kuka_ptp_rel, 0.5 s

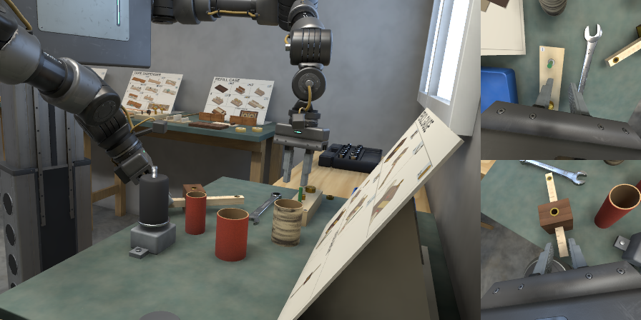R joints 70 13 -120 118 -23 -54 105, 370 34 37, 33 51 -80, 84 -54 0, 30. L joints 91 30 -119 88 -58 4 68, 555 252 81, 0 -7 -100, -99 -16 1, 30. Torso joints 877. Camera 967 -461 306, -61 76 -23, 77 64 6

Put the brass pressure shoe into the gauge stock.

R: PTP_REL {A1 -5.90, A2 5.39, A3 -2.72, A4 0.56, A5 22.60, A6 0.32, A7 -22.99}
R: GRIP(30.0)
L: PTP_REL {A1 -2.89, A2 -3.32, A3 -0.88, A4 -7.34, A5 -0.60, A6 -0.03, A7 1.17}
